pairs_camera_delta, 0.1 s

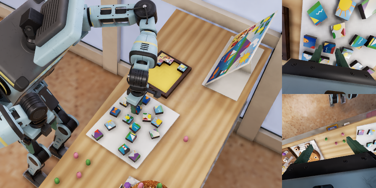R -356 161 1529, -5 58 81, 57 -66 50, 110. L -19 56 1852, -5 57 82, -50 70 -52, 43. Base. Camera 1579, 5 -58 -81

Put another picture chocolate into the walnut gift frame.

L: position x=+0 y=+4 z=+6 | base forward=+0 left=+0 turn_left=+0.0
